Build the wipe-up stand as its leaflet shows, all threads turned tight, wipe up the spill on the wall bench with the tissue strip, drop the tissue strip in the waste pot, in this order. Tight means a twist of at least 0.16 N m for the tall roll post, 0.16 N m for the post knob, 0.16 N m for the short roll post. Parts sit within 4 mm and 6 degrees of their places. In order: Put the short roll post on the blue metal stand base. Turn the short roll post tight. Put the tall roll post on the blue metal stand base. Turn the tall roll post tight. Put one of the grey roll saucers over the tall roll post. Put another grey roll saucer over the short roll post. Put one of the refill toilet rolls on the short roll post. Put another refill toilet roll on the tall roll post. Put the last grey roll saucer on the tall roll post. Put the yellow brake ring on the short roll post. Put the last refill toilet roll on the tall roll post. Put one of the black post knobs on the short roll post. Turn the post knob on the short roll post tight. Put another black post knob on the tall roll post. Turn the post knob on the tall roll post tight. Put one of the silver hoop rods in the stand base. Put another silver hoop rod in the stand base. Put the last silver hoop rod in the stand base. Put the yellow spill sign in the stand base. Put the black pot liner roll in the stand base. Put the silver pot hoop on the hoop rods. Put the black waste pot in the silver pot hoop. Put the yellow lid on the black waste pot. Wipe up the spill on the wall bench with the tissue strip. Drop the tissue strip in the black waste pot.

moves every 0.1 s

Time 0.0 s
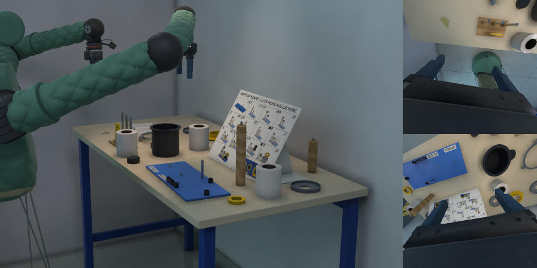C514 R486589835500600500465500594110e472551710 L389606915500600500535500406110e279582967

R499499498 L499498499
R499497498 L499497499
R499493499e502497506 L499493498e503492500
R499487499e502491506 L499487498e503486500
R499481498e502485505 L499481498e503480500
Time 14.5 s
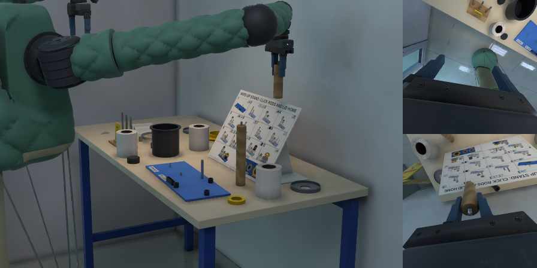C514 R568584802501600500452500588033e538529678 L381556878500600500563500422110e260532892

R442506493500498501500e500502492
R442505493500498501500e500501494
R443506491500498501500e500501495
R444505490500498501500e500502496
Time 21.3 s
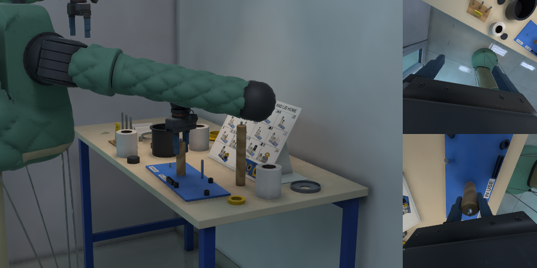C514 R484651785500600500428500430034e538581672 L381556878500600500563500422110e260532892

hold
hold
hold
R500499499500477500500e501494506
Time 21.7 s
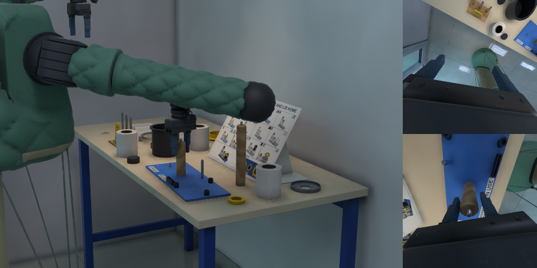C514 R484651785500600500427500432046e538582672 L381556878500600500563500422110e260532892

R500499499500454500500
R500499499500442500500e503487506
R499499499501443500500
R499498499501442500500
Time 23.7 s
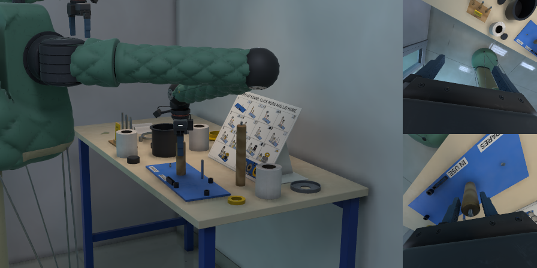C514 R484651785500600500488500599046e540558679 L381556878500600500563500422110e260532892

R500499499500442500500
R500499499500441500500e500491507
R500499499500441500500
R500499498500442500500e500490507
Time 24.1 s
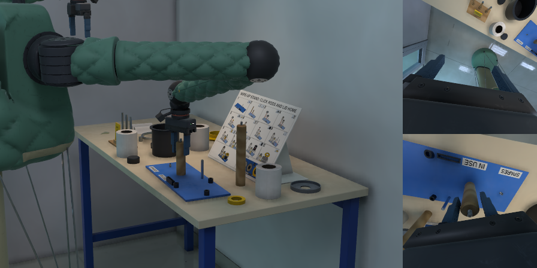C514 R484651785500600500419500558046e540554680 L381556878500600500563500422110e260532892

R500499498500442500500
R500498499500442500500e500489508
R499499499500446500500
R500498499500465500500
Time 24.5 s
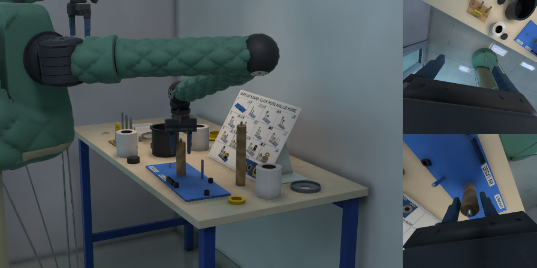C514 R484651785500600500402500481046e540550682 L381556878500600500563500422110e260532892

hold
hold
R499499499500500500460
R499499499500500500460
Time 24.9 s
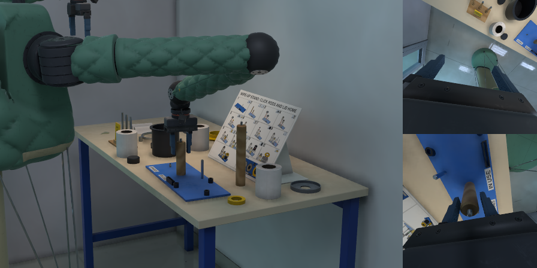C514 R484651785500600500405500469046e540549682 L381556877500600500563500422110e260532892

R500499499500500500460
hold
hold
hold
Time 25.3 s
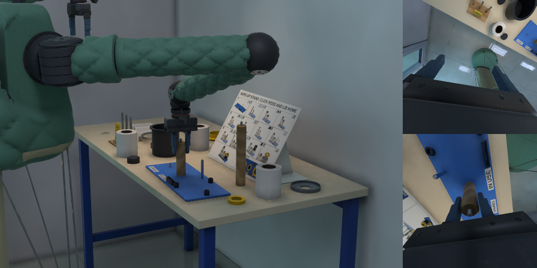C514 R484651785500600500405500469033e540549682 L381556878500600500563500422110e260532892

R499499498500500500490
R499499498500500500490
R499499498500500500490
hold
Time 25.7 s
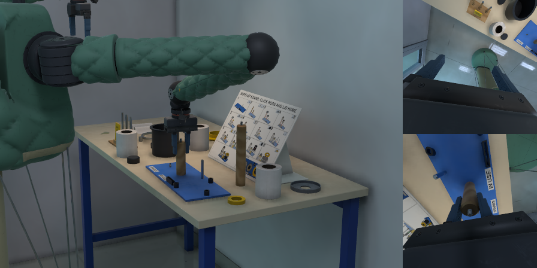C514 R484651785500600500405500469033e540549682 L381556878500600500563500422110e260532892

hold
hold
hold
R499499498500523500500e500503503
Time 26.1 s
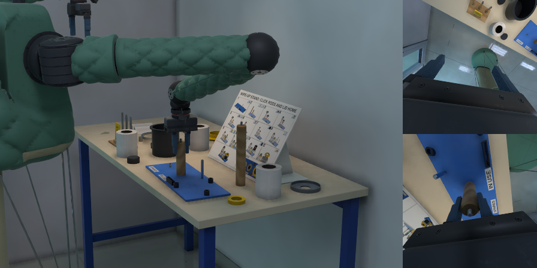C514 R484651785500600500405500469033e540549682 L381556878500600500563500422110e260532892

R499499498500547500500
R499499498500559500500
R499499498500558500500e500513500
R499499498500559500500
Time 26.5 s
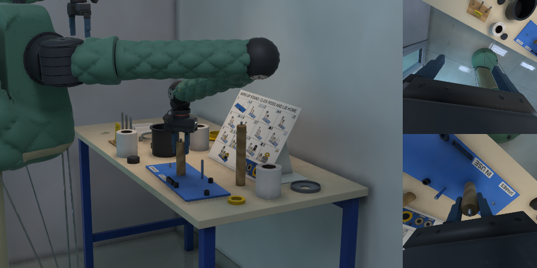C514 R484651785500600500408500540033e540553681 L381556878500600500563500422110e260532892

R499499498500559500500e500511500
R499499498500559500500
R499499498500560500500
R499499498500559500500e500512499
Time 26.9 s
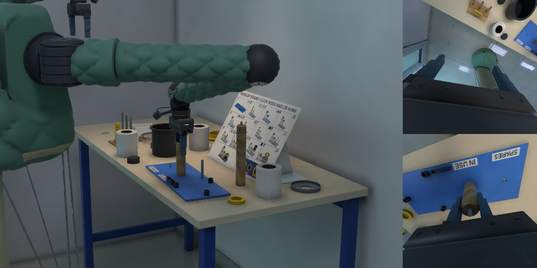C514 R484651785500600500468500595033e540558679 L381556878500600500563500422110e260532892

R499499498500559500500
R499499498500558500500e500511499
R499499498500560500500
R499499498500559500500e500511499
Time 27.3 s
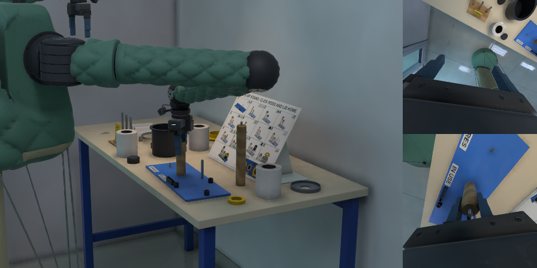C514 R484651785500600500549500587033e540562677 L381556878500600500563500422110e260532892

R499499498500558500500
R499499498500560500500e499512501
R499499498500559500500
R499499498500560500500e499513500
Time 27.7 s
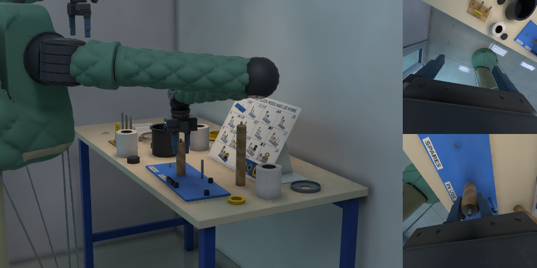C514 R484651785500600500597500523033e540566676 L381556878500600500563500422110e260532892

R499499498500559500500
R499499498500558500500e499513499
R499499498500560500500
R499499498500559500500e499512499
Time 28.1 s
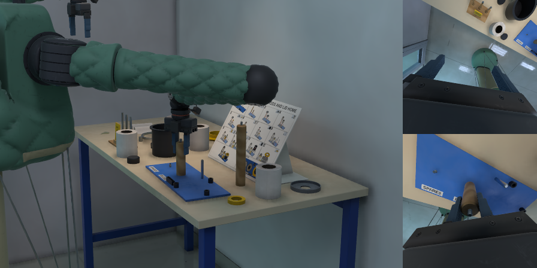C514 R484651785500600500582500443033e539571675 L381556878500600500563500422110e260532892

R499499498500559500500
R499499498500558500500e499512499
R499499498500559500500
R499500498500559500500e498512501
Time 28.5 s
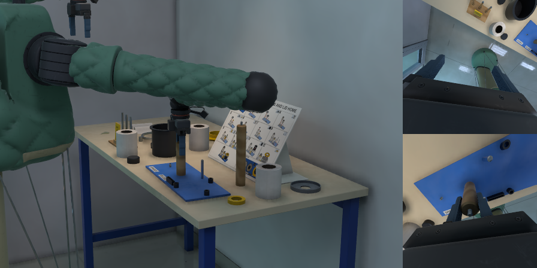C514 R484651785500600500513500401033e539576673 L381556878500600500563500422110e260532892

R499500498500560500500
R499500498500559500500e498513499
R499500498500556500513
R499499498500535500500
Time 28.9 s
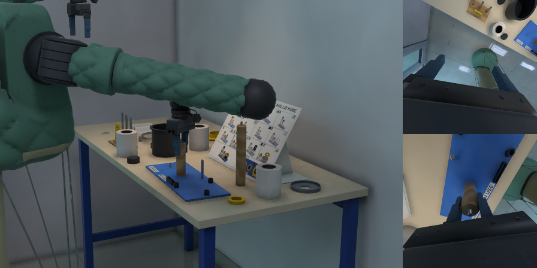C514 R484651785500600500436500423033e538581672 L381556878500600500563500422110e260532892

R499499498500515500500
hold
hold
hold
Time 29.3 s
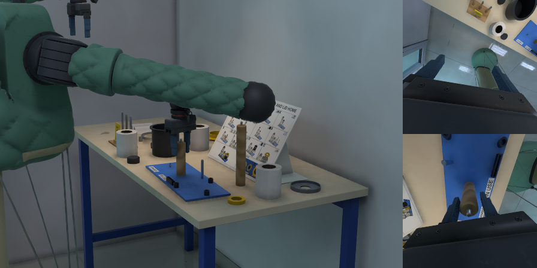C514 R484651785500600500427500432046e537582672 L381556877500600500563500422110e260532892

hold
R500499499
R500500499
hold
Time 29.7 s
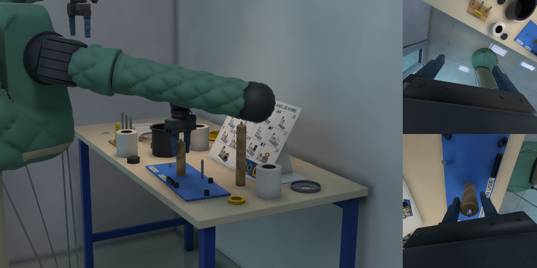C514 R484652785500600500427500432046e537582672 L381556878500600500563500422110e260532892

R500499499
hold
hold
R500499499501477500500e501495504
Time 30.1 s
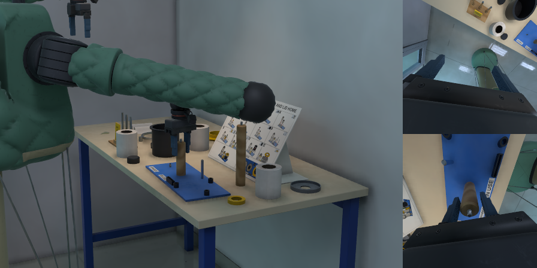C514 R484652785500600500427500432046e537582672 L381556878500600500563500422110e260532892

R500499499501454500500
R500499498500443500500e503487505
R500498499500441500500
R500498499500441500500
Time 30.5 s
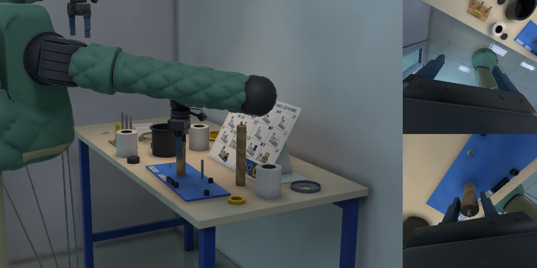C514 R484652785500600500490500400046e538577673 L381556878500600500563500422110e260532892

R500499499500441500500e502490506
R500499498500441500500
R499499499500441500500e502488508
R499499498500441500500
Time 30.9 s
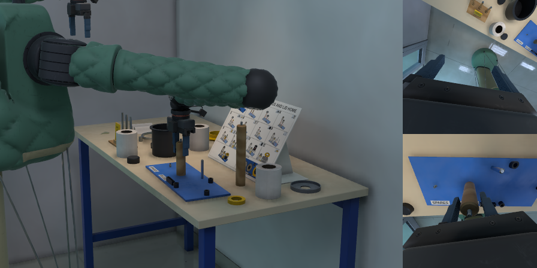C514 R484652785500600500569500427046e539572674 L381556878500600500563500422110e260532892

R500498499501443500500e501488507
R500498499501442500500
R500498499500441500500
R500499498500441500500e501491506
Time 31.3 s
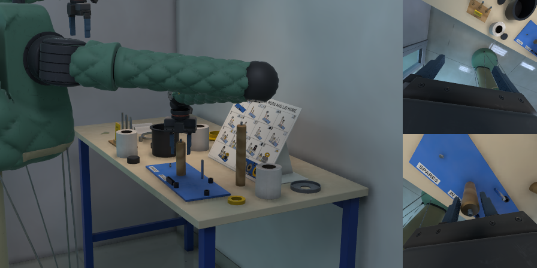C514 R484652785500600500600500501046e540568676 L381556878500600500563500422110e260532892

R500499499500441500500
R500499498500442500500e501488507
R500499499500442500500
R500499499500442500500
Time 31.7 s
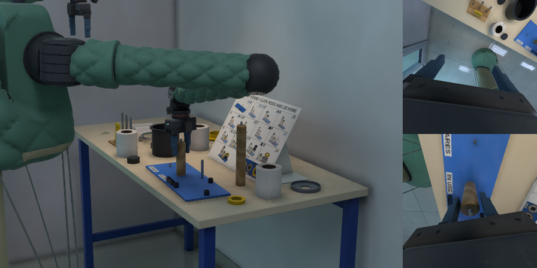C514 R484652785500600500566500575046e540563677 L381556878500600500563500422110e260532892

R500499499500441500500e501490507
R500498498500441500500
R499498499500441500500e501489507
R499499499500443500500
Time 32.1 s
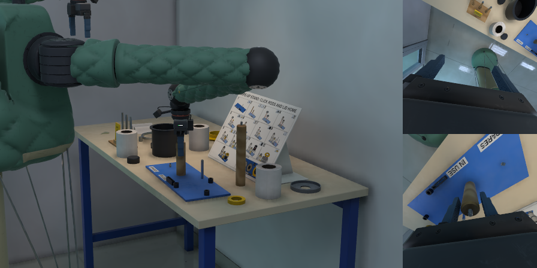C514 R484652785500600500488500599046e540558679 L381556878500600500563500422110e260532892

R500499499500442500500e500490507
R500499498500442500500
R500499498500441500500e500488508
R500499499500442500500
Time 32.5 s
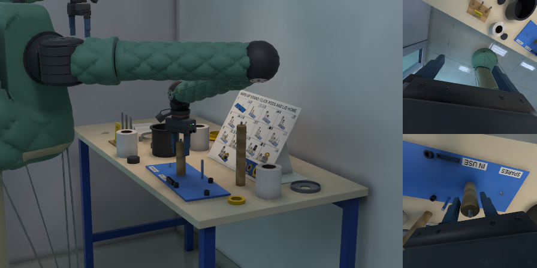C514 R484652785500600500419500559046e540554680 L381556878500600500563500422110e260532892

R500498500500441500500
R499499499500442500500e500493507
R500499498500445500500
R500498498500466500500
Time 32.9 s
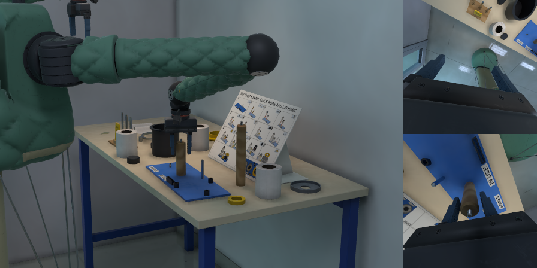C514 R484652785500600500402500480046e540550682 L381556878500600500563500422110e260532892

R500499499500486500500
hold
R500499499500500500460
R499499499500501500460
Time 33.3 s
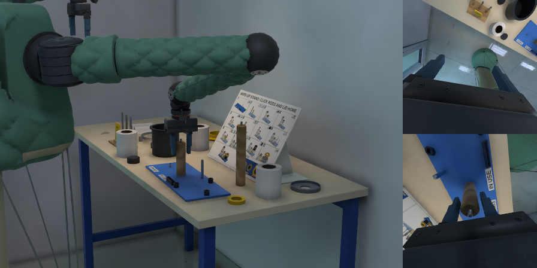C514 R484652785500600500405500468046e540550682 L381556878500600500563500422110e260532892

R499499499500501500460
R500499498500500500466
hold
hold
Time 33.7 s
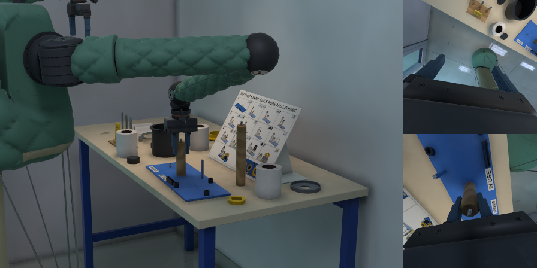C514 R484652785500600500405500468033e540550682 L381556878500600500563500422110e260532892

R500499498500524500500e500502503
R500499499500547500500
R500499499500557500500
R500499498500559500500e500511500
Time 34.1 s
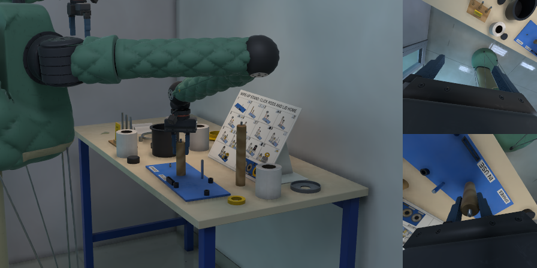C514 R484652785500600500402500520033e540552681 L381556878500600500563500422110e260532892

R500499498500559500500
R500499498500558500500
R500499498500559500500e500512499
R500499498500559500500
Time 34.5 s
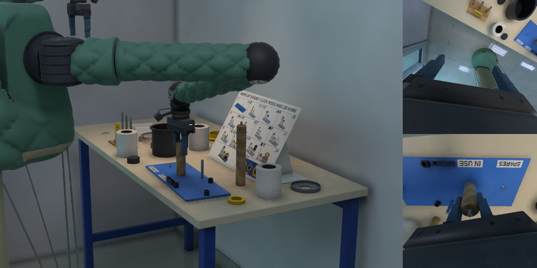C514 R484652785500600500449500586033e540556680 L381556878500600500563500422110e260532892

R500499498500559500500
R500499498500558500500e500511499
R500499498500558500500
R500499498500558500500
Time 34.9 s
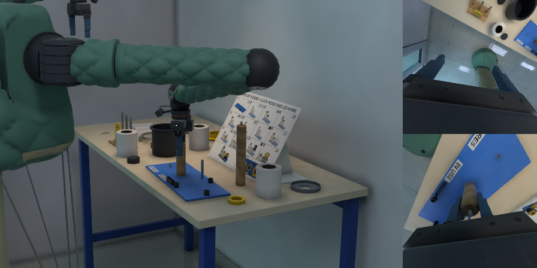C514 R484652785500600500530500595033e540560678 L381556878500600500563500422110e260532892

R500499498500558500500e499512501
R500499498500559500500
R500499498500559500500
R500499498500557500500e499512500
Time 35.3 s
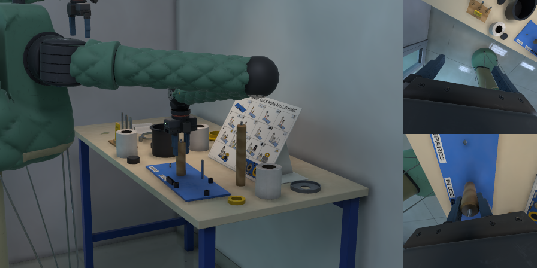C514 R484652785500600500591500542033e540566676 L381556878500600500563500422110e260532892

R500499498500558500500
R500499498500559500500e499511500
R500499498500559500500
R500499498500559500500e499511500
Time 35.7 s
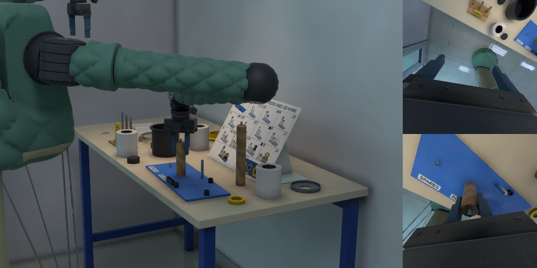C514 R484652785500600500592500461033e539570675 L381556878500600500563500422110e260532892

R500499498500558500500
R499499498500559500500
R499499498500559500500e498513501
R500499498500558500500
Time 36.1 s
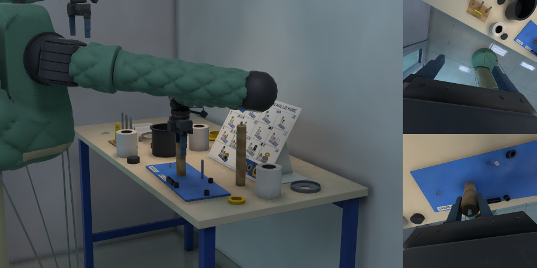C514 R484652785500600500532500405033e539575674 L381556878500600500563500422110e260532892

R499499498500558500500e498512501
R499499498500559500500
R500499498500557500500e498512500
R500499498500555500513
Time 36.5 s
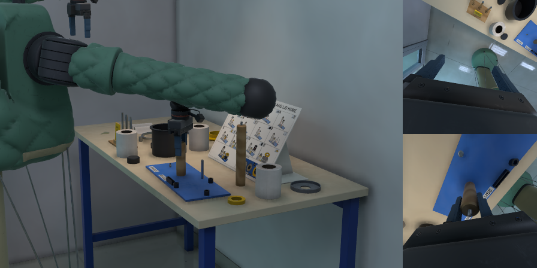C514 R484652785500600500451500413033e538580672 L381556878500600500563500422110e260532892

R499499498500535500500
R499499498500514500500
R500499499
hold
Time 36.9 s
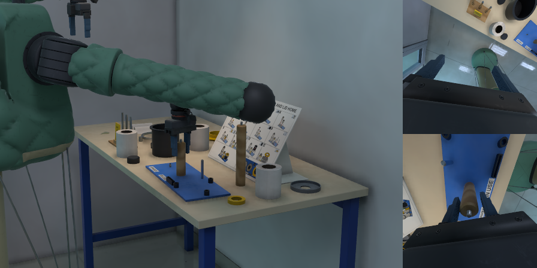C514 R484652785500600500427500432046e537582672 L381556877500600500563500422110e260532892

hold
hold
hold
R500499499500477500500e502493505
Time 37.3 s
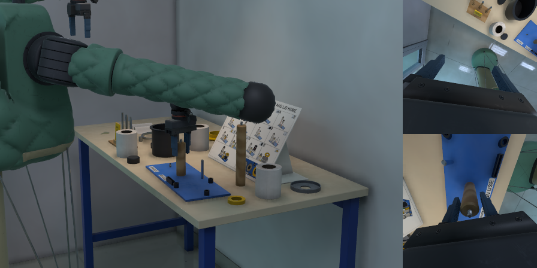C514 R484652785500600500427500432046e537582672 L381556878500600500563500422110e260532892

R500499499500454500500
R499498499500443500500
R499498499500442500500e503488505
R500499499501442500500
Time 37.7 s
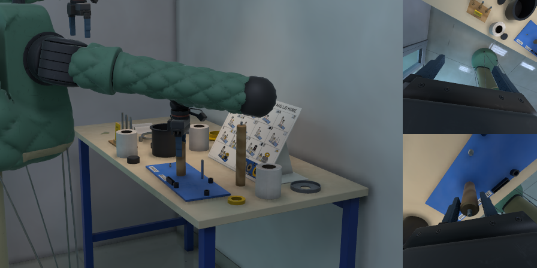C514 R484652785500600500492500400046e538577673 L381556878500600500563500422110e260532892

R500499499501442500500
R499499498500442500500e502489506
R500498498500442500500
R500498499500442500500e502488507
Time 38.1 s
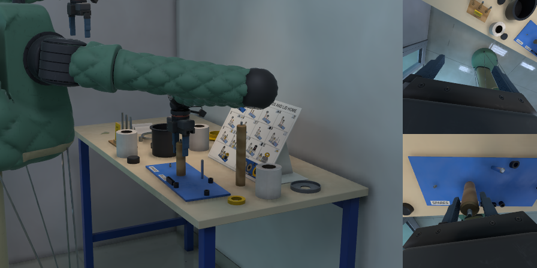C514 R484652785500600500568500427046e539572674 L381556878500600500563500422110e260532892

R500499499500442500500
R500499499500442500500e502489506
R500499498500442500500
R500499499500442500500e502488506
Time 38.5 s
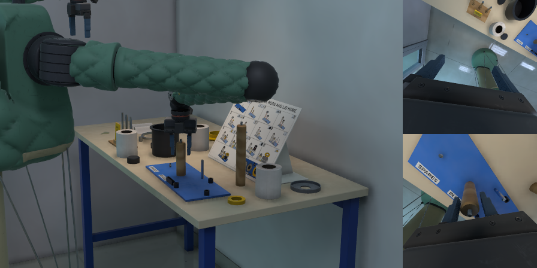C514 R484652785500600500600500501046e540568676 L381556878500600500563500422110e260532892

R500499499500441500500
R500498499500441500500
R499498498500441500500e501490506
R499499498500442500500
